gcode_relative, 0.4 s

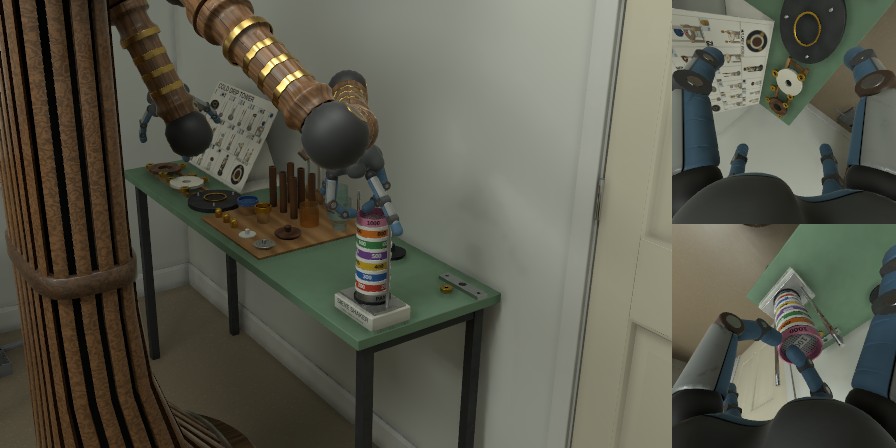R 438 -290 254, 12 0 -99, 99 -1 12, 15, tips 0 -17 162, 141 0 161, 0 18 163, -142 0 161. L 395 581 246, 39 42 -82, -23 -82 -53, 195, tips 0 110 179, 110 0 179, 0 -110 179, -110 0 179. Base. Camera -573 -1757 951, 50 78 -37, 84 -54 0

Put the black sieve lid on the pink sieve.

T1 G91 G1 X2.6 Y1.1 Z15.3
T1 M100 (index) 1.7 0.0 -0.5
